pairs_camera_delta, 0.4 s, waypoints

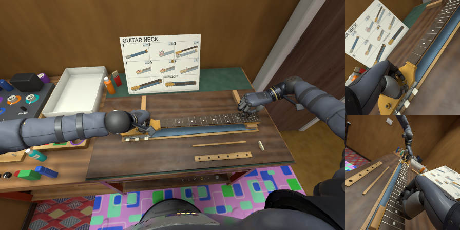R 326 3 691, -32 65 69, -94 -14 -30, 0, tips 21 44 80, 19 40 121, 6 43 75, -10 40 66, -22 39 60. L -118 61 660, 0 59 81, -33 76 -56, 5, tips 15 -32 124, 16 -62 124, 6 -43 74, -10 -40 65, -22 -39 59. Base. Head -9 54. Camera 1492, 0 -59 -81

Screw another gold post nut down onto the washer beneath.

R: position x=+0 y=+2 z=+3 rotation rx=-0.2 ry=+0.1 rz=+0.0 grip=+1 thumb thumb_x=+0 thumb_y=+0 thumb_z=+0 index index_x=-1 index_y=+0 index_z=+0 middle middle_x=+0 middle_y=+0 middle_z=+0 ring ring_x=+0 ring_y=+0 ring_z=+0 little little_x=-1 little_y=+0 little_z=+0 | L: position x=+0 y=+0 z=+1 rotation rx=+0.0 ry=-28.7 rz=-39.1 grip=+4 thumb thumb_x=+0 thumb_y=+0 thumb_z=+1 index index_x=-1 index_y=-1 index_z=+1 middle middle_x=-1 middle_y=+0 middle_z=+0 ring ring_x=+0 ring_y=+0 ring_z=+0 little little_x=+0 little_y=+0 little_z=+1 | base forward=+0 left=+0 turn_left=+0.0
